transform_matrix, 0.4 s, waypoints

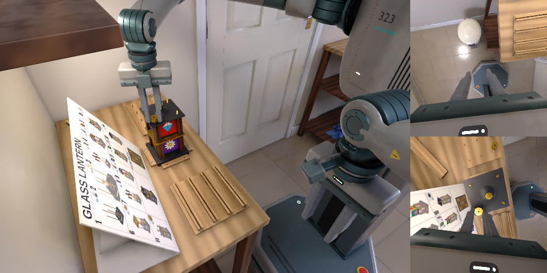R 596 -331 191, 0 1 -100, -93 37 0, 22. L 407 141 178, 0 0 -100, 6 -100 0, 46. Base. Camera 719 265 630, -33 -67 -66, -89 45 -1
right matrix: -0.373 -0.928 -0.001 0.596 -0.928 0.373 0.006 -0.331 -0.005 0.003 -1.000 0.191; gripper: 0.022
left matrix: 0.998 0.064 -0.002 0.407 0.064 -0.998 0.004 0.141 -0.001 -0.004 -1.000 0.178; gripper: 0.046
base: 0.000 0.000 0.000

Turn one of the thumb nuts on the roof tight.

right matrix: -0.453 -0.892 -0.005 0.595 -0.892 0.453 -0.003 -0.331 0.005 0.003 -1.000 0.191; gripper: 0.012
